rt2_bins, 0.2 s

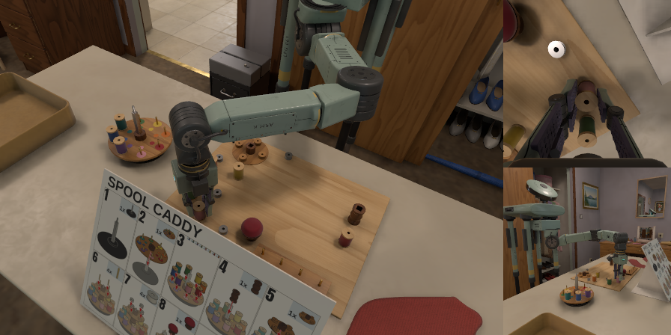R 806 -2 48, 0 0 -100, 80 -60 0, 26. Base. Camera 1168 325 709, -60 -32 -73, -52 85 5

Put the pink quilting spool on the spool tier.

0 129 122 145 128 128 128 215 128 128 128
